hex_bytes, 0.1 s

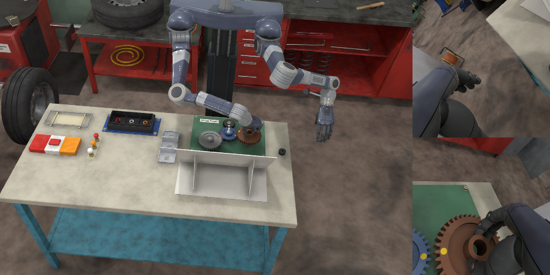R 263 1323 1274, 0 100 0, 79 0 61, 31, tips 15 23 124, 24 70 125, 7 70 125, -10 43 56, -22 42 50. L 587 1279 1254, 0 100 0, 11 0 99, 96, tips 15 12 123, 21 -106 124, 4 -106 125, -13 -107 122, -28 -104 102. Base. Camera 1416, 3 73 68, 100 -4 0

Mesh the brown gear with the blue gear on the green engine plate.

80080281A800800800D56800800800800800800800800800800800800800800800800800800800800800000800800800800800800800800800800800800800800800800800800
